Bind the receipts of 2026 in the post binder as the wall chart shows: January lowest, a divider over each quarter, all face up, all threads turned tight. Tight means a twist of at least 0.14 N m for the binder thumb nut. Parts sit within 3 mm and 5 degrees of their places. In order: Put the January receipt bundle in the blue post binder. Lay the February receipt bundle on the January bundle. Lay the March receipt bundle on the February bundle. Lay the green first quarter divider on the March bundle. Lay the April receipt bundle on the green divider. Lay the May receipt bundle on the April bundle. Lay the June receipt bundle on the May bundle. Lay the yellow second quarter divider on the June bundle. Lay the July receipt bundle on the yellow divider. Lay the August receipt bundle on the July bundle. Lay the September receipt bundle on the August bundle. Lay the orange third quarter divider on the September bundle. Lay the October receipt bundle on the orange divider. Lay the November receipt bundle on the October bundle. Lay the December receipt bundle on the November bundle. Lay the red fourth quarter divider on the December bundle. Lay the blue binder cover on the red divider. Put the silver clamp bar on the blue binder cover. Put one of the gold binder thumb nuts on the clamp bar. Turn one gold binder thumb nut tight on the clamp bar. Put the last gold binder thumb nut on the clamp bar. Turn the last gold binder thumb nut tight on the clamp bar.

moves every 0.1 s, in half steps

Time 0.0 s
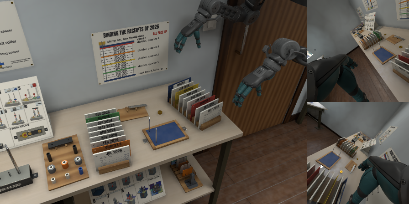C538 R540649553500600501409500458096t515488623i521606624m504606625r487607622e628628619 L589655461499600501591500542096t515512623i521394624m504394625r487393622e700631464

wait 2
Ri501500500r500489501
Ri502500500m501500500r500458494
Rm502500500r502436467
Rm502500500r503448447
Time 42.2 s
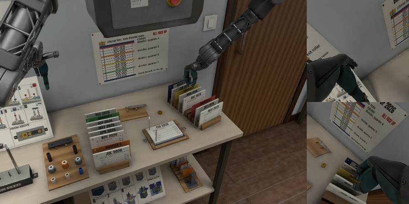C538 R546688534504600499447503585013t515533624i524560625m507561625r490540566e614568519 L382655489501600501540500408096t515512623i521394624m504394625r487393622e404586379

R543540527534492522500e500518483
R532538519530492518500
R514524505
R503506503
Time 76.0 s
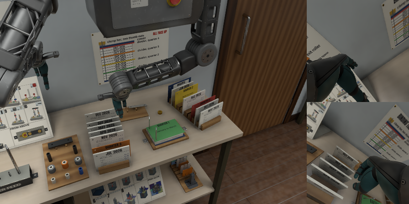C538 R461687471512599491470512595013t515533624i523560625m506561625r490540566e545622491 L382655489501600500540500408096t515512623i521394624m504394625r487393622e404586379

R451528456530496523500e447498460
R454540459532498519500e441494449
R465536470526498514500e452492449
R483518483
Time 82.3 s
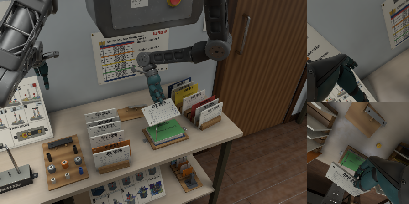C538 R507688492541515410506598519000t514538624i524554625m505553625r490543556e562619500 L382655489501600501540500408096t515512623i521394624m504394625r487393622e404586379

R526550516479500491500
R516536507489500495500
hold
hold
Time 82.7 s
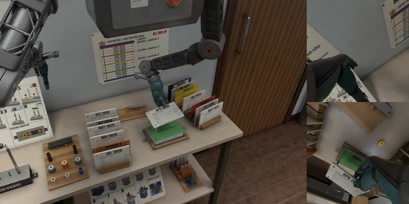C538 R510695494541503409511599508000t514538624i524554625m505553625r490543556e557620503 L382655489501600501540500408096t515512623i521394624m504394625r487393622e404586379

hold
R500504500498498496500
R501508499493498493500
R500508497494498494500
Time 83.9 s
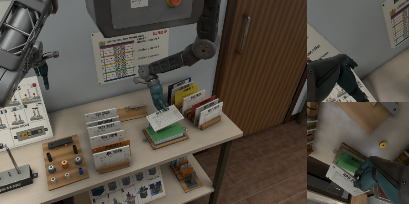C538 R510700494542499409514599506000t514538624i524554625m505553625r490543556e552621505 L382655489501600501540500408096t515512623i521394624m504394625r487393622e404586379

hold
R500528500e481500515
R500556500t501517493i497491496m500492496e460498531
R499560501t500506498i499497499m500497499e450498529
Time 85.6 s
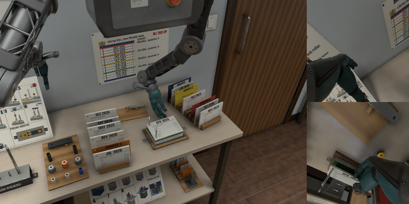C538 R508710500542499409514599506012t514533624i525559625m505559626r490543556e539619513 L381655489501600501540500408096t515512623i521394624m504394625r487393622e404586379

R492480523m501501500r500499505
R497492509t501500500r500499505
Rm501501500r500499505
Rr500499505
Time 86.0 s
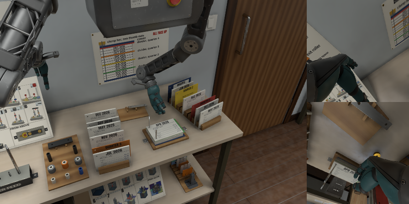C538 R506707503542499409514599506013t515533624i524560625m505560626r490542562e539619514 L382655489501600501540500408096t515512623i521394624m504394625r487393622e404586379

Rm501500500r500499504
R499490501506500503500m501500500
R499470501516498510500
R499454501523496516500
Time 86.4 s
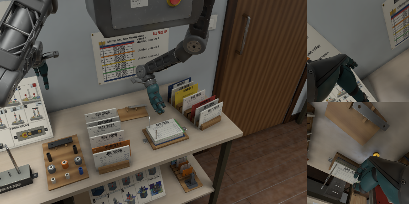C538 R506705503543505410511599511013t515533624i524560625m507561626r490541565e545619513 L381655489501600501540500408096t515512623i521394624m504394625r487393622e404586379

R500444500526494519500
R499438501530494521500
R504440501532494522500
R514446500532494522500
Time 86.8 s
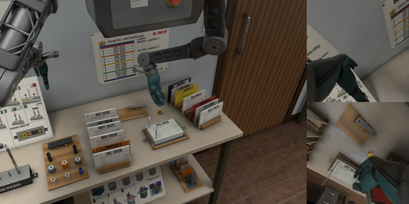C538 R506695504544527414498596529013t515533624i524560625m507561626r490541565e564617509 L381655489501600501540500408096t515512623i521394624m504394625r487393622e404586379

R524454498532494519500
R535462498533494515500
R548474496534492511500
R558482494536490509500
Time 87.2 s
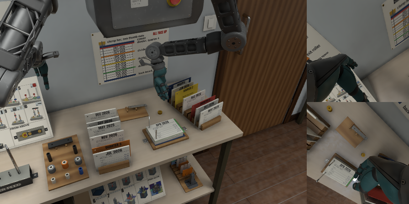C538 R513687505543554428484583553013t515533624i524560625m507561626r490541565e581611506 L382655489501600501540500408096t515512623i521394624m504394625r487393622e404586379

R568490493536490506500
R575494494536490506500
R578496494537490508500
R579496493537490508500e574430498
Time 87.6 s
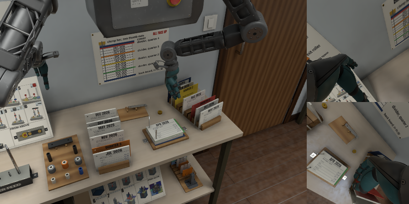C538 R528686504545573448475566571013t515533624i524560625m507561626r490541565e597600504 L381655489501600501540500408096t515512623i521394624m504394625r487393622e404586379

R576498493534492513500e572420505
R575498497529492522500
R575496497526492528500
R574496498525492529500
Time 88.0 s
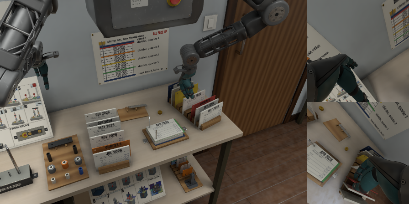C538 R543686505536588469463544582013t515533624i524560625m507561626r490541565e611582506 L382655489501600501540500408096t515512623i521394624m504394625r487393622e404585379

R572498497523494531500
R574500498523494531500
R574500498525492529500
R572502497525492529500
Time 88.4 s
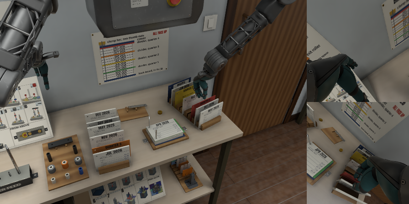C538 R557686505518597486452521585013t515533624i524560625m507561626r490541565e618565509 L382655489501600501540500408096t515512623i521394624m504394625r487393622e404585379

R569510497526492528500
R564522497527492526500
R558534497530494526500
R549540495529494522500
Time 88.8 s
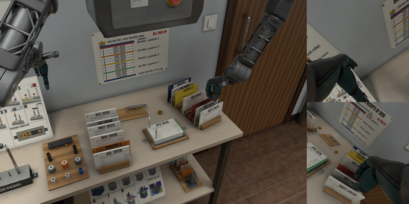C538 R569690505499600505445495583013t515533624i524560625m507561626r490541566e619564506 L382655489501600501540500408096t515512623i521394624m504394625r487393622e404586379

R531528496520496514500
hold
R500500503
hold
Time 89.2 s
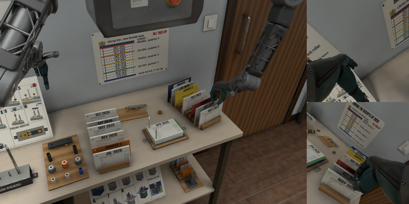C538 R573694505493599514444484582013t515533624i524560625m507561626r490541566e618568502 L382655489501600501540500408096t515512623i521394624m504394625r487393622e404586379

hold
R500510500
R499518499
R499528499
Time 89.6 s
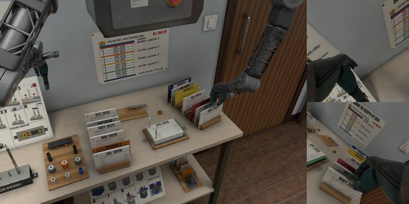C538 R573696505493599514444484582013t515533624i524560625m507561626r490541565e618569501 L382655489501600501540500408096t515512623i521394624m504394625r487393622e404586379

R499530499
R500526500
R500520497
R501512499
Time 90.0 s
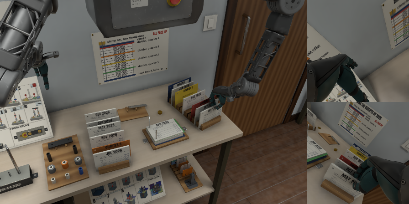C538 R573701505493599514444485582013t515533624i524560625m507561626r490541566e616573498 L382655489501600501540500408096t515512623i521394624m504394625r487393622e404586379

R501508499
hold
R500502500
hold
Rt500505500i500496500m500494500
hold
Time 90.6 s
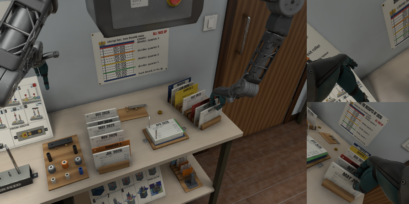C538 R573702505493599514444485582011t515534625i524560625m507560626r490541566e616574497 L382655489501600501540500408096t515512623i521394624m504394625r487393622e404586379

Rt500505500i500496500m500494500
Rt500505500i500495500m500494499
Rt500500499m500499499
Rt500500499i500495500
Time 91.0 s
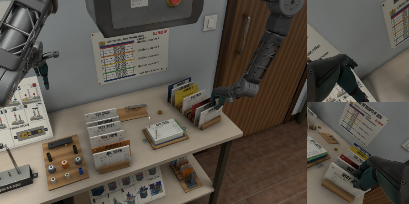C538 R573702505493599514444485582003t515536625i524555626m507555626r490541566e616574497 L382655489501600501540500408096t515512623i521394624m504394625r487393622e404586379

Rt501510497i499497499m499495498
Rt502520493i498494497m499491496r500500497
R500500500t503526490i497491495m499488494
Ri497490495r500500497
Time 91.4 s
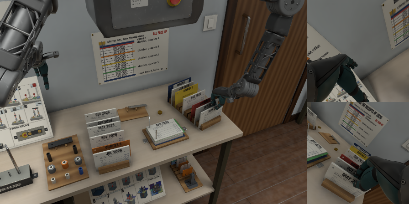C538 R573702505493599514444485582001t515538624i524554625m507554626r490541563e616574497 L382655489501600501540500408096t515512623i521394624m504394625r487393622e404586379

Rr500500497
Rt502523491m498488494
Rr500500497
hold
Rr500501497
R500496500
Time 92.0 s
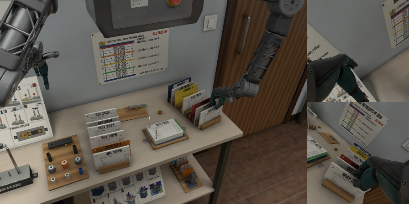C538 R573702505493599514444485582000t515539624i524554625m508554626r490541559e616574497 L382655489501600501540500408096t515512623i521394624m504394625r487393622e404586379

R500480500
R500456500r500501498
R501426501
R501402501
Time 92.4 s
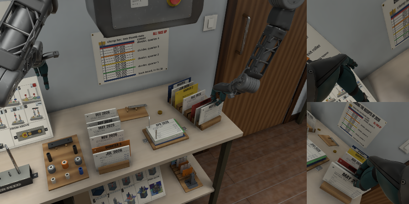C538 R573694505493599514444485582000t515539624i524554625m508554626r490542556e618568502 L381655489501600501540500408096t515512623i521394624m504394625r487393622e404586379

R501390501
R497392500499500499500
R482420499490502493500
R466454498481504488500
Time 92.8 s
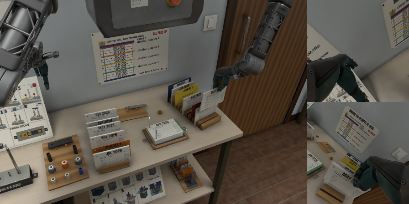C538 R572673505496599511444488582000t515539624i524555625m508554626r490543556e619552516 L382655489501600501540500408096t515512623i521394624m504394625r487393622e404586379

R449484496473506485500
R442498494470506482500
R439502494466504481500
R439504494466504481500
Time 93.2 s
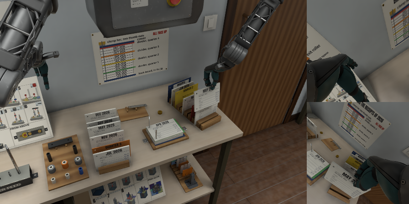C538 R562672503508599491448512584000t515539624i524555625m508554626r490543556e618551520 L381655489501600500540500408096t515512623i521394624m504394625r487393622e404586379

R438504496466506481500
R438504493466506481500e497542486
R440506493466506481500
R443508496467506480500
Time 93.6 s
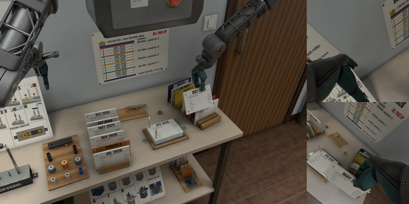C538 R550673501520592468455538581000t515539624i524555625m508554626r490543556e618559517 L382655489501600501540500408096t515512623i521394624m504394625r487393622e404586379

R443510493467506480500
R443512493466504481500
R446516496466504481500
R446518496466506478500
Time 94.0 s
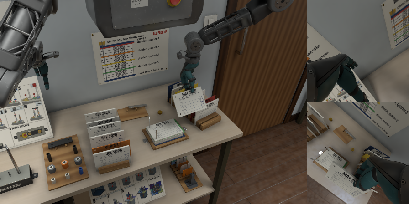C538 R539675499531578446465562570000t516539624i524555625m508554625r490543556e613576511 L382655489501600500540500408096t515512623i521394624m504394625r487393622e404586379

R449522496466506478500
R449524496467506480500
R453526497467506480500
R453528497468504478500
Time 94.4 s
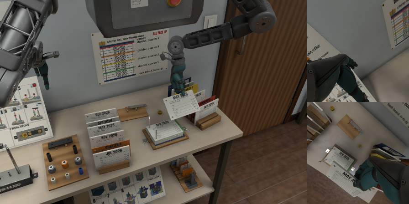C538 R529679497538558428479581554000t516539625i524555625m508554625r490543556e600595509 L382655489501600500540500408096t515512623i521394624m504394625r487393622e404586379

R456532497468504478500
R456532497468506478500
R458532498467506480500
R458532498467506480500
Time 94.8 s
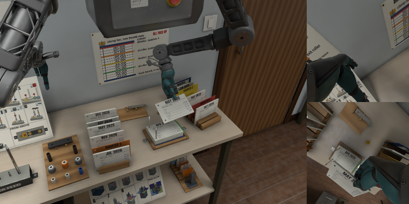C538 R520684495542534416494594534000t516539625i524555625m508553625r490543556e584609509 L382655489501600500540500408096t515512623i521394624m504394625r487393622e404586379

R459536497470506479500
R462540497473506479500
R467546497476504482500
R474548498481502488500
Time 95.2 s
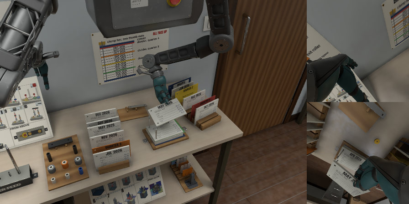C538 R512691494542509409508599514000t516539625i524555625m508553625r490543556e566617510 L381655489501600500540500408096t515512623i521394624m504394625r487393622e404586379

R486534498490502493500
hold
hold
hold
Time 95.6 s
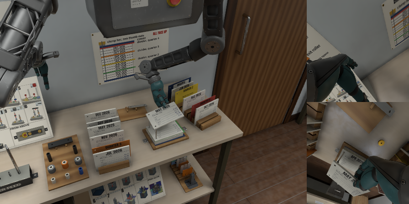C538 R511695494541504409511599509000t516539625i524555625m508553625r490543556e559618511 L382655489501600501540500408096t515512623i521394624m504394625r487393622e404586379

hold
R501504501493498502500
R501506501486496503500t500523490i498490496r500501500
R499506501489496503500
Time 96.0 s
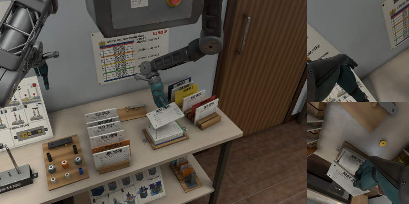C538 R511696494542499409510599504000t516539625i524555625m508553625r490543556e558618511 L381655489501600501540500408096t515512623i521394624m504394625r487393622e404586379

R499504501
R500508500
R500512500
R500516500
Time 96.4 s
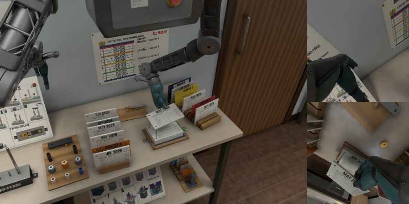C538 R511697494543499410510599503000t516539625i524555625m508553625r490543556e556619511 L382655489501600501540500408096t515512623i521394624m504394625r487393622e404586379

R500516503
R500512503
hold
hold
hold
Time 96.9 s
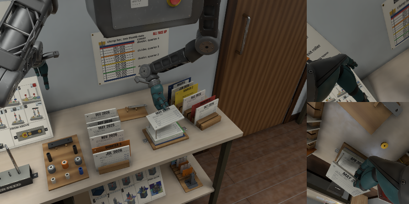C538 R511700494543499410510599503000t516539625i524555625m508553625r490543556e554619512 L382655489501600501540500408096t515512623i521394624m504394625r487393622e404586379

R500526500
R500548500t500517493i499493497m498491496
R500552500t500506498i500498499m499497499
R501540501t500499500i500501500m500501500
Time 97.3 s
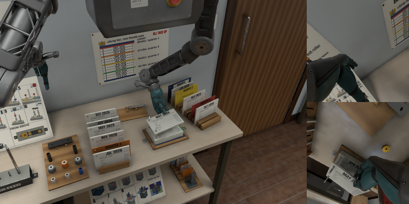C538 R510706494543498410510599503001t515538625i524555625m507554625r490543556e547620512 L381655489501600500540500408096t515512623i521394624m504394625r487393622e404586379

R501524501t500497500i500503500m501503500
Rt500496500i500505500m501505500
Rt500496499i500506500m500507499r500498504
Rt500497500i499503500r500497506
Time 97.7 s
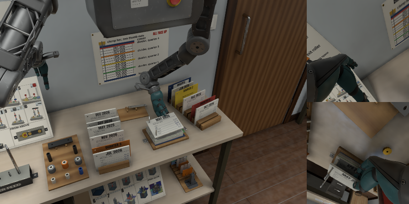C538 R511710494543498410510600503009t515535625i524558625m508558626r490543556e544620512 L382655489501600501540500408096t515512623i521394624m504394625r487393622e404586379

Rt500499500m499504499r500498507
Rm498501499r500499506
R499498504m498501500
R496498510m498500501r500500503
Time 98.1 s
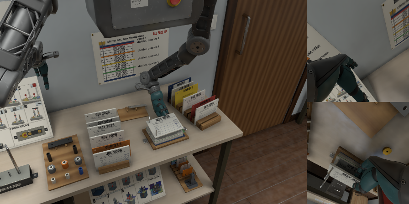C538 R511710495543499410510599503014t515533625i523561625m506563624r490540564e545620512 L382655489501600501540500408096t515512623i521394624m504394625r487393622e404586379

R492498520
R488496527m501498500r500500501
R485488533m501498500
R484478534
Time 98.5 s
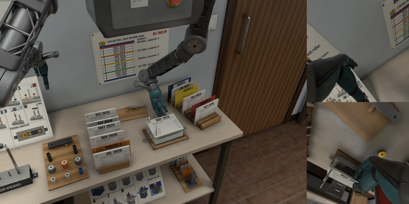C538 R508709500543498410510599503013t515533625i523561625m506562625r490541566e542619515 L381655489501600501540500408096t515512623i521394624m504394625r487393622e404586379

R487476529
hold
hold
hold
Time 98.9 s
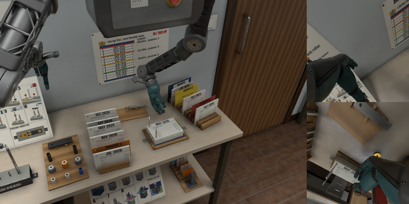C538 R507705503543499410510600503013t515533625i523561625m506561625r490541566e542619516 L382655489501600501540500408096t515512623i521394624m504394625r487393622e404586379

hold
R499480501510498507500
R497460503523496514500
R500446503530496518500e603490493
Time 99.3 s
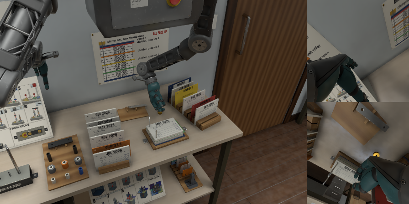C538 R506702504544507410505599510013t515533625i523561625m506561625r490541566e550618515 L381655489501600501540500408096t515512623i521394624m504394625r487393622e404586379

R499442501530496521500
R499442504532496522500
R504448507532496522500
R510456515532496519500
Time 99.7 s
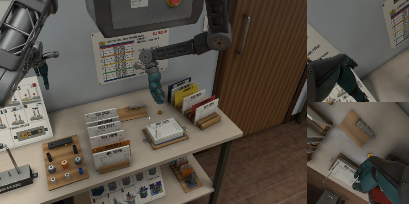C538 R507692505544534417490594533013t515533625i523561625m506561625r490541566e568615514 L382655489501600501540500408096t515512623i521394624m504394625r487393622e404586379

R516464521533494515500
R522472526534492511500
R528480532536492509500
R532486539537492508500
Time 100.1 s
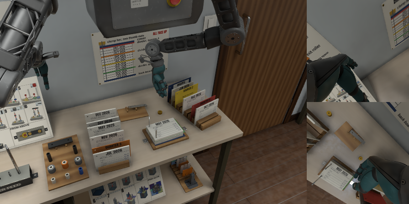C538 R511687511543557430479582554013t515533625i523561625m506561625r490541566e580609515 L381655489501600501540500408096t515512623i521394624m504394625r487393622e404586379

R538492544537492508500
R539496546537490508500
R541498544538492506500
R541498544534492511500
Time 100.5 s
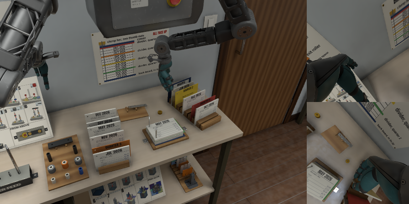C538 R518686520544573448473566570013t515533625i523561625m506561625r490541566e590602516 L382655489501600501540500408096t515512623i521394624m504394625r487393622e404586379

R541498544531494516500
R542498546527494523500
R541498544526494528500
R541500544526492531500
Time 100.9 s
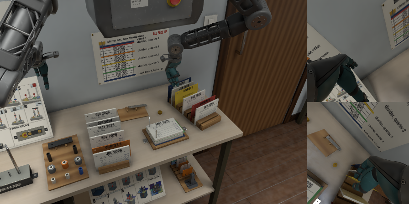C538 R525686530535588467462545581013t515533625i523561625m506561625r490541566e602591516 L382655489501600501540500408096t515512623i521394624m504394625r487393622e404586379

R541500544526492531500
R541500544526494531500
R541502544525494532500
R539510543525494529500
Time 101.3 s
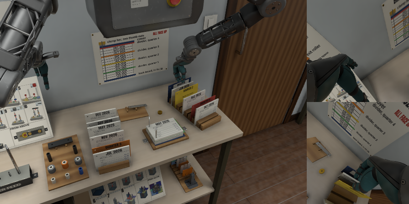C538 R534687541514598489450517585013t515533625i523561625m506561625r490541566e610578516 L382655489501600501540500408096t515512623i521394624m504394625r487393622e404586379

R538518539527494526500
R532530536529494525500e508504466
R528538529529494522500e499524452
R522534521524496515500e495530453
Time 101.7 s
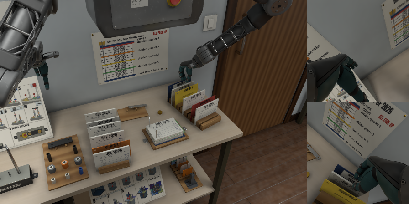C538 R539691549499600505445495583013t515533625i523561625m506561625r490541566e613577510 L382655489501600501540500408096t515512623i521394624m504394625r487393622e404586379

R512520508e496520469
hold
hold
hold
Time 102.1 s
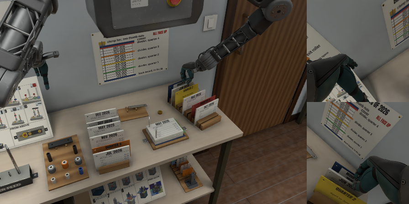C538 R541694551494599514445485582013t515533625i523561625m506561625r490541566e612580506 L382655489501600501540500408096t515512623i521394624m504394625r487393622e404586379

R503504500
R504510501
R504522501499498501500
R501528501
